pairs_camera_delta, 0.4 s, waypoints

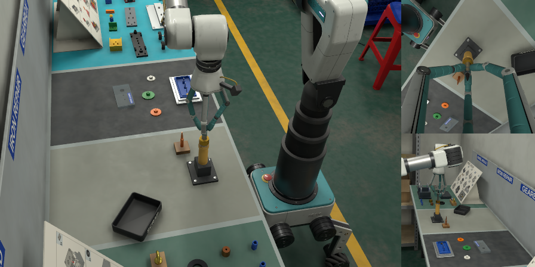R 11 -13 1158, -4 72 70, -91 26 -32, 10, tips 0 -12 199, 9 5 199, -11 6 199. Camera 973, 3 -72 -69

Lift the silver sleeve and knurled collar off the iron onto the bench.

position x=+1 y=-7 z=-7 rotation rx=+0.6 ry=-14.4 rz=-14.1 grip=-10 thumb thumb_x=+0 thumb_y=+5 thumb_z=-1 index index_x=-7 index_y=-4 index_z=-3 middle middle_x=+7 middle_y=-5 middle_z=-3
